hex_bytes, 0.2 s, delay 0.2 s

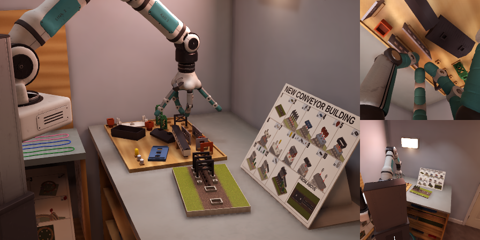R 11 543 1813, -3 100 5, -26 -6 96, 14, tips 0 -15 146, 113 -37 129, 9 12 146, -9 12 146, -113 -37 129. Base. Camera 661, -1 30 95, 100 2 0

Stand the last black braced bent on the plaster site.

7B2A5787A7E28037D0E8A800800800800800800800800800800800800800800800800800800
